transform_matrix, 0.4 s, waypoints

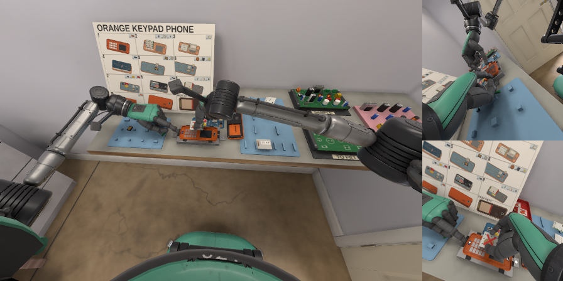R 486 91 55, -1 38 -92, 100 -2 -2, 13, tips 15 27 124, 15 67 126, 6 44 70, -10 41 62, -21 40 56. L 484 217 -6, 1 -43 -90, 2 90 -43, 0, tips 33 -78 95, 29 -111 121, 6 -40 64, -9 -38 59, -22 -38 55. Base. Head 5 46. Camera 132 9 431, 59 6 -80, 8 -100 -1
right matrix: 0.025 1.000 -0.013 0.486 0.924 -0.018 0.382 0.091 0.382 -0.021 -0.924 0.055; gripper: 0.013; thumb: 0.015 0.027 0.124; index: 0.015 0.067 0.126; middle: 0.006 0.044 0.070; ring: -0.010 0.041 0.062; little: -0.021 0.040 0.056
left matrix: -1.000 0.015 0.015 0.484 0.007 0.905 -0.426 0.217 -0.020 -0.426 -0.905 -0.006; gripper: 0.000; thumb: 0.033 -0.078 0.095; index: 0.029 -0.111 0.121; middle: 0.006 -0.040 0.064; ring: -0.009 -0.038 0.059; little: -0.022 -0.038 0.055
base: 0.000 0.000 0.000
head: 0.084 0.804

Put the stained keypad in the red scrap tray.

right matrix: 0.025 1.000 -0.015 0.565 0.923 -0.017 0.385 0.000 0.384 -0.023 -0.923 0.060; gripper: 0.000; thumb: 0.015 0.031 0.124; index: 0.015 0.064 0.125; middle: 0.006 0.044 0.069; little: -0.021 0.040 0.055
left matrix: -1.000 0.010 0.016 0.484 0.003 0.913 -0.407 0.218 -0.019 -0.407 -0.913 -0.008; index: 0.029 -0.115 0.119
